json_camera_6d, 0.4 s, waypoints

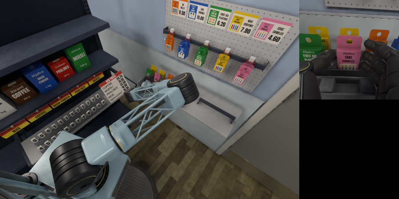R 55 -168 1138, 67 -50 54, 74 52 -44, 63, tips 0 -44 176, 30 42 178, 0 42 178, -30 41 178. Base. Camera 835, -4 -62 -78
{"arm": {"position": [0.055, -0.168, 1.138], "rotation": [0.061, -0.697, -0.715, 0.736, 0.515, -0.440], "gripper": 0.063, "thumb": [0.000, -0.044, 0.176], "index": [0.030, 0.042, 0.178], "middle": [0.000, 0.042, 0.178], "ring": [-0.030, 0.041, 0.178]}, "base": [0.000, 0.000, 0.000]}

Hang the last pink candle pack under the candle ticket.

{"arm": {"position": [0.055, -0.169, 1.137], "rotation": [0.061, -0.697, -0.714, 0.736, 0.515, -0.439], "gripper": 0.054, "thumb": [0.000, -0.039, 0.176], "index": [0.030, 0.037, 0.178], "middle": [0.000, 0.037, 0.178], "ring": [-0.030, 0.036, 0.178]}, "base": [0.000, 0.000, 0.000]}
